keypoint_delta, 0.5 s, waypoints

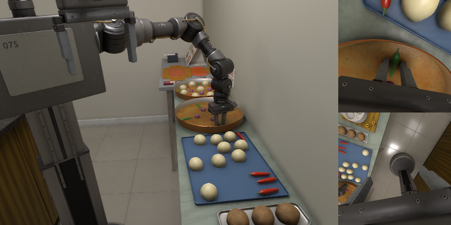R -130 91 436, 0 100 0, -81 0 -59, 110. L 218 557 1001, 0 100 0, -96 0 -29, 26. Base. Camera 578, -3 43 90, 100 6 0

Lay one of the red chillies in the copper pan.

R500500500 L504443448508501506502499494 B500500500
